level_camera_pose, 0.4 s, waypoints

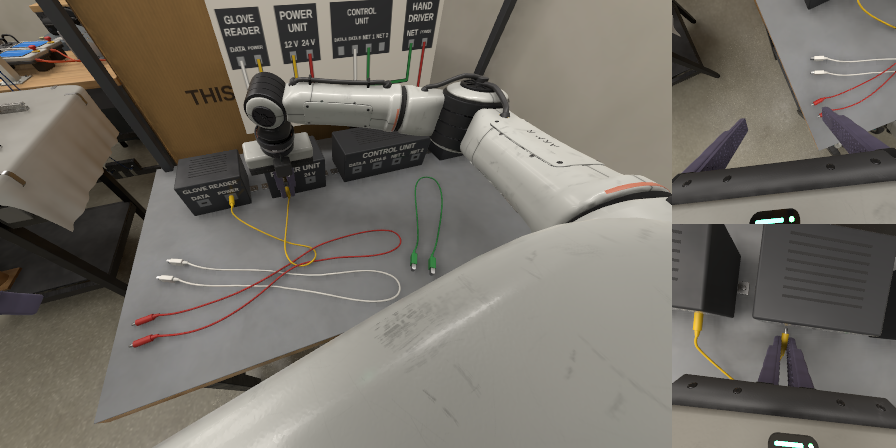R -126 407 426, -8 97 24, 95 0 31, 11. L -460 284 89, -1 97 26, 100 0 6, 128. Base. Head -29 52. Camera 456, 0 79 62, 100 0 0
R469602357492597524595500531011 L385571272499597526600500506128 B500500500 E500500

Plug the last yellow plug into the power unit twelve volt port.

R468602359492597524595500531000
